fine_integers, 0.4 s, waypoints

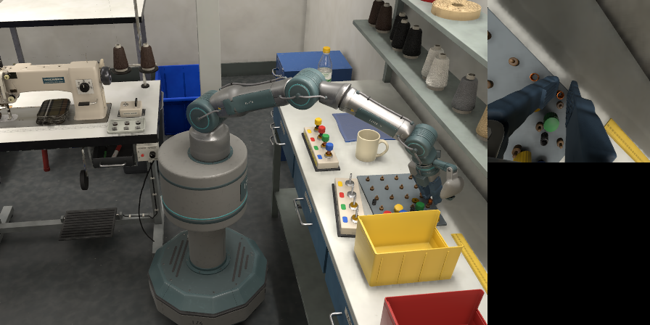R 808 -253 31, 38 12 -92, 65 -74 17, 18. Camera 357 -1580 1025, -10 82 -56, 99 12 0
80801,-25255,3138,28328,11261,6374,1818

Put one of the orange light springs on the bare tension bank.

80590,-25016,2826,28268,11258,6327,1518
